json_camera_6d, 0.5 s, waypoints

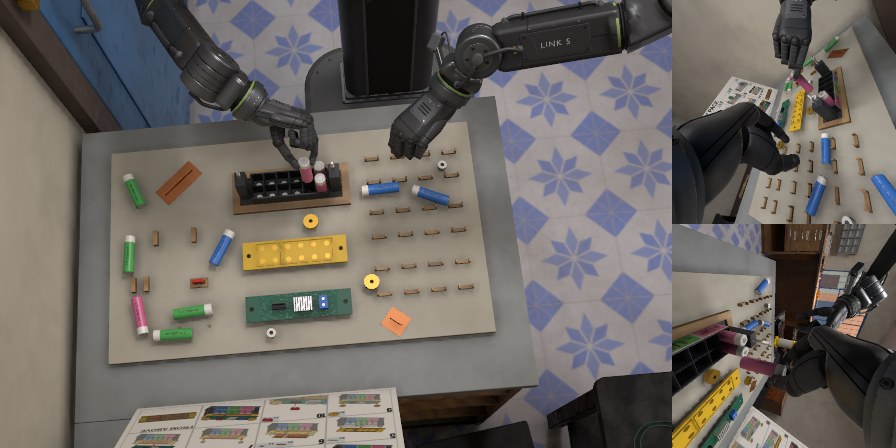R -53 -100 1323, 25 90 36, 96 -28 3, 5, tips 13 28 104, 13 53 105, 6 38 53, -9 35 47, -18 35 43. L 113 -122 1327, -4 51 86, 80 -49 33, 11, tips 13 -23 105, 13 -56 106, 6 -37 62, -8 -33 56, -18 -33 50. Base. Camera 1364, -6 -32 -95
{"right": {"position": [-0.053, -0.100, 1.323], "rotation": [-0.125, -0.338, 0.933, 0.959, -0.281, 0.027], "gripper": 0.005, "thumb": [0.013, 0.028, 0.104], "index": [0.013, 0.053, 0.105], "middle": [0.006, 0.038, 0.053], "ring": [-0.009, 0.035, 0.047], "little": [-0.018, 0.035, 0.043]}, "left": {"position": [0.113, -0.122, 1.327], "rotation": [-0.595, -0.705, 0.387, 0.803, -0.495, 0.332], "gripper": 0.011, "thumb": [0.013, -0.023, 0.105], "index": [0.013, -0.056, 0.106], "middle": [0.006, -0.037, 0.062], "ring": [-0.008, -0.033, 0.056], "little": [-0.018, -0.033, 0.050]}, "base": [0.000, 0.000, 0.000]}

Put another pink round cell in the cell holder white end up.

{"right": {"position": [-0.052, -0.094, 1.341], "rotation": [-0.134, -0.383, 0.914, 0.959, -0.282, 0.022], "gripper": 0.000, "thumb": [0.015, 0.045, 0.098], "index": [0.016, 0.035, 0.098], "middle": [0.006, 0.038, 0.052], "ring": [-0.009, 0.036, 0.047], "little": [-0.018, 0.035, 0.044]}, "left": {"position": [0.113, -0.121, 1.327], "rotation": [-0.594, -0.705, 0.387, 0.803, -0.495, 0.332], "gripper": 0.010, "thumb": [0.013, -0.023, 0.105], "index": [0.013, -0.055, 0.106], "middle": [0.006, -0.037, 0.063], "ring": [-0.009, -0.033, 0.056], "little": [-0.018, -0.033, 0.050]}, "base": [0.000, 0.000, 0.001]}
